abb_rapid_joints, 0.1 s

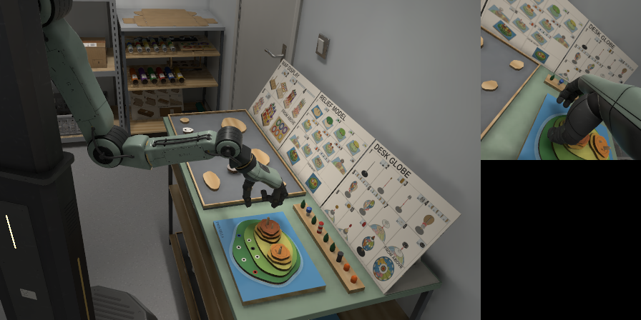R joints 84 14 93 11 -72 -17, 196 -574 102, 0 1 -100, 40 -92 0, 60, tips 20 16 149, 31 95 150, 9 95 149, -13 48 79. Torso joints 740. Base. Camera -837 -657 904, 83 13 -54, 21 -97 8
MoveAbsJ [84.2,14.0,93.0,11.2,-71.9,-17.5], vmax, fine, tool0;
g_MoveTo 59.7;
Set_thumb [20.0,16.3,148.8];
Set_index [31.2,94.8,150.0];
Set_middle [8.6,95.4,149.5];
Set_ring [-13.4,48.3,79.4];
Set_torso [740.1];
Set_base [0.0,0.0,0.0];

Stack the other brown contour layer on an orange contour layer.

MoveAbsJ [77.2,10.9,97.0,4.4,-71.4,-6.4], vmax, fine, tool0;
g_MoveTo 59.8;
Set_thumb [20.0,15.6,148.8];
Set_index [31.2,95.0,150.0];
Set_middle [8.6,95.6,149.5];
Set_ring [-13.4,48.3,79.5];
